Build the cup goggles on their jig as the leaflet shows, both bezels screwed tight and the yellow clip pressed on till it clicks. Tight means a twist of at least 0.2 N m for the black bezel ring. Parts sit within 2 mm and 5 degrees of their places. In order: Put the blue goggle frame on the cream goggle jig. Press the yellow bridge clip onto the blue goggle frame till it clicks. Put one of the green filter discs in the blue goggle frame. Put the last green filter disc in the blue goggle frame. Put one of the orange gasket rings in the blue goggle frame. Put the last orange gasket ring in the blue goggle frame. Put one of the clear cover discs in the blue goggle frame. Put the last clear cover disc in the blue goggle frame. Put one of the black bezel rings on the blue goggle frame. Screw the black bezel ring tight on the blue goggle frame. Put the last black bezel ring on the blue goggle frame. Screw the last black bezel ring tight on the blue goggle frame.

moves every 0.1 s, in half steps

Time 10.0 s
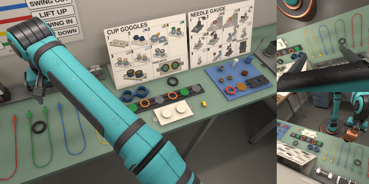C553 R440635344500600500405500470110

R504498499500500500464
R507500503500490500500
R512502508500474500500
R522506518500460500500
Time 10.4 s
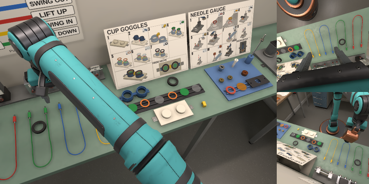C553 R441635344500600500407500463074

R534512527500452500500
R550520543500450500500
R561528555500448502500
R574534568500448502500
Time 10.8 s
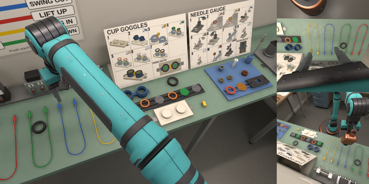C553 R448639351500600500420500440074

R584540578500446500500
R592542585500448500500
R594544588502448500500
R594548586502448500500
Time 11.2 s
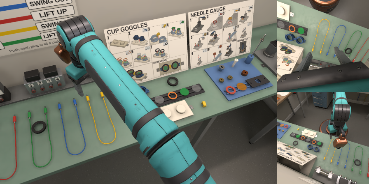C553 R461646364500600500440499420074

R592550585502448500500
R589558583500446500500
R587566580500448500500
R581578575500448500500
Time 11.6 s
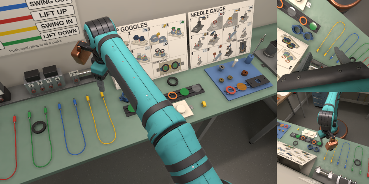C553 R473654376499600499462499407074

R576588570502448500500
R569596563502448500500
R564604558502446500500
R554606550502448500500
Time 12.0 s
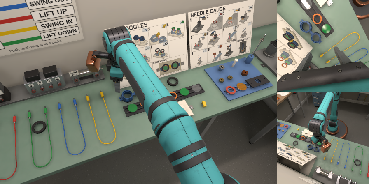C553 R486670387499600500493500400074

R546604541502448500500
R535596531502448500500
R527584523500448500500
R519566514500452500500
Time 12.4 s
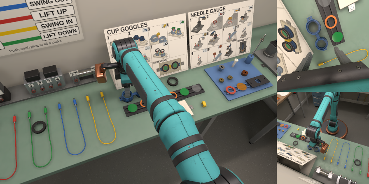C553 R491684392500600500518500402074

R512548510500460500500
R507530505500472500500
hold
hold
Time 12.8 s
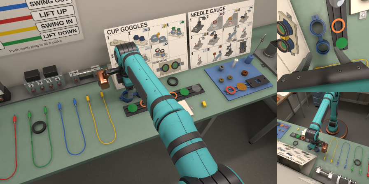C553 R492691393500600500535500406074

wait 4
R502496498
hold
hold
R502496498
hold
hold
R502506498
R500518498
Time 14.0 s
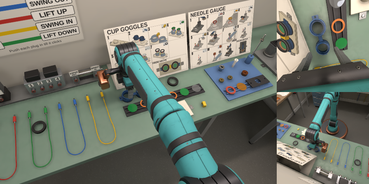C553 R492691393500600500536500407074

R500534498
R500548498
R500548498502498500500
R500542498
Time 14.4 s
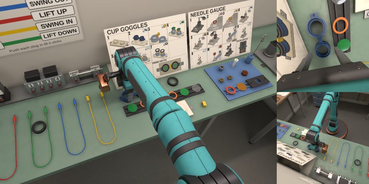C553 R492697393500600500536500407074

R502532498
R502524498500500500500
hold
hold
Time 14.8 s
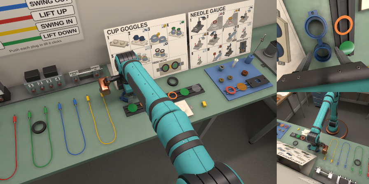C553 R492702393500600500536500407074

hold
R500498498500500500473
hold
hold
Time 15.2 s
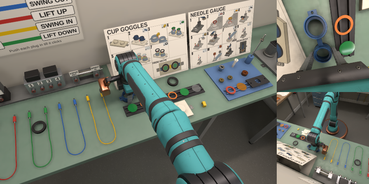C553 R492702393500600500536500407057

hold
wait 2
R502488498
R503478497
R511460494
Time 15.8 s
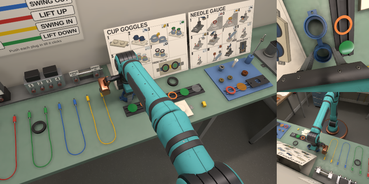C553 R492701393500600500536500407057

R524448487
R549446473
R577452459
R603468445
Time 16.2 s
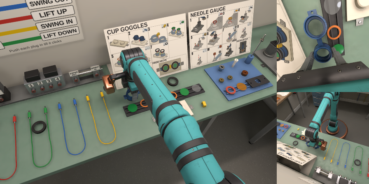C553 R500693389500600500536500407057

R618482438
R625492433
R627496432
R625498433
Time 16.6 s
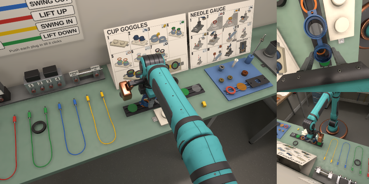C553 R519692379499600500536500407057

R617498436
R603498445
R586498453
R564498466
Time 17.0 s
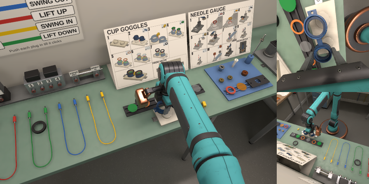C553 R534692371499600500536500407057

R546500474
R527498484
hold
hold
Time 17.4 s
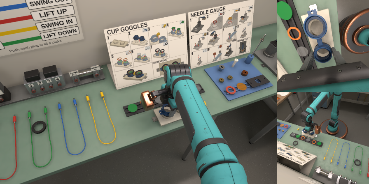C553 R539692368500600500536500407057

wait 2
R500508498
R498520498
R498528498500502500500
R500530498
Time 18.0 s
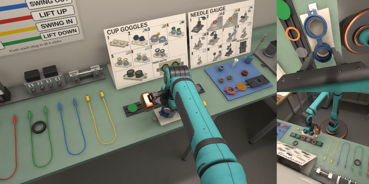C553 R539695368500600500536500407057

R500526498
R502524498
R500516498
hold
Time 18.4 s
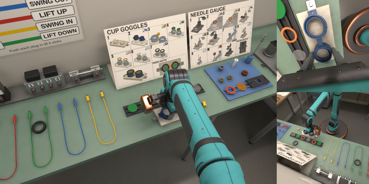C553 R539699368500600500536500407057

hold
hold
R500500498502500500515
hold
hold
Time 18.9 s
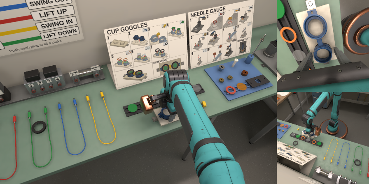C553 R539699368500600500536500407072

hold
hold
hold
R502488498
R502478500500502500500
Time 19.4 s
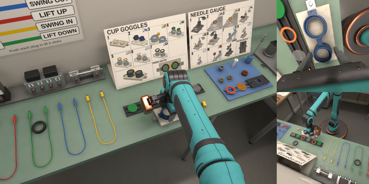C553 R539699368500600500536500407072

R508462500500504500500
R520452506500508500500
R546452513500512500500
R574460523500514500500
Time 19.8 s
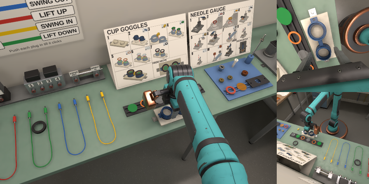C553 R541693369500600501533501405072

R603474531500514500500
R621486540500514500470
R632494543500514498500
R634500543500514498500
